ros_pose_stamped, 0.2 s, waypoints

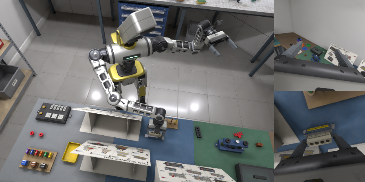R 548 31 68, 20 -10 -97, 44 90 0, 89. L 363 468 530, 99 14 -8, 13 -99 -4, 110. Base. Camera 895 -248 1229, -51 19 -84, 31 95 3
right_pose: {position: {x: 0.5478, y: 0.0314, z: 0.0684}, orientation: {x: 0.225, y: 0.968, z: -0.026, w: 0.111}}
right_gripper: {position: 0.0888}
left_pose: {position: {x: 0.3625, y: 0.4681, z: 0.5304}, orientation: {x: -0.733, y: -0.034, z: -0.677, w: 0.062}}
left_gripper: {position: 0.1100}
base: {forward: 0.0000, left: 0.0000, turn_left: 0.000}

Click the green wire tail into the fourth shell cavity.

right_pose: {position: {x: 0.5442, y: 0.0330, z: 0.0819}, orientation: {x: 0.225, y: 0.968, z: -0.025, w: 0.111}}
left_pose: {position: {x: 0.3670, y: 0.4547, z: 0.5162}, orientation: {x: -0.741, y: -0.021, z: -0.670, w: 0.047}}
left_gripper: {position: 0.0700}
base: {forward: -0.0001, left: 0.0000, turn_left: 0.000}
